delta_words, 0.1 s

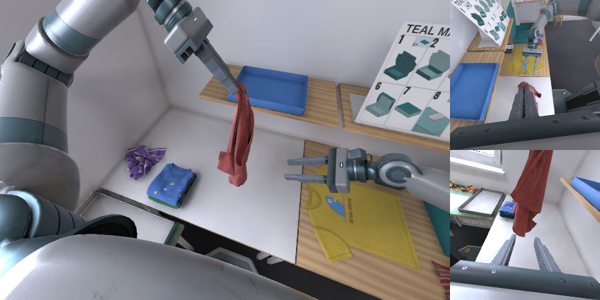R 227 496 297, -74 58 35, 38 -7 92, 50. L 21 226 371, 64 76 -12, -17 -1 -99, 3. Base. Head 18 52. Camera 1594, 0 79 61, 100 0 0

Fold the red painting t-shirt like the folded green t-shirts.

R left 6 up 10 away 3 tipnear 1 cw 3 L right 2 down 1 away 4 tipnear 1 ccw 8 tipleft 2 close 3 B500500500
